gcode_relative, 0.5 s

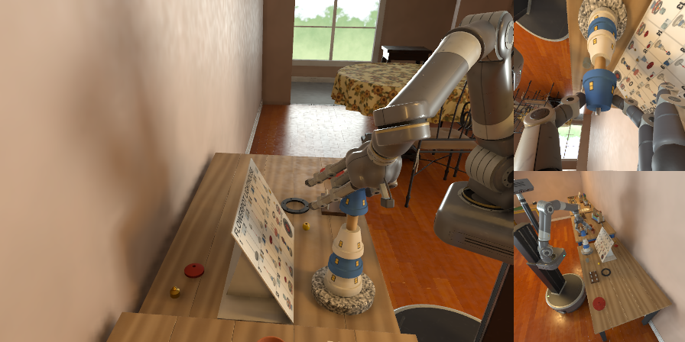R 323 384 321, 37 -46 -81, 77 64 -1, 42, tips 0 -34 176, 30 107 171, 0 31 178, -30 106 171. Base. Camera 72 1185 759, 50 -75 -43, -83 -56 1

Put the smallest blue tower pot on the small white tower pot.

G91 G1 X-0.6 Y-0.1 Z-52.7 A0.0 B0.0 C0.0 S27.3
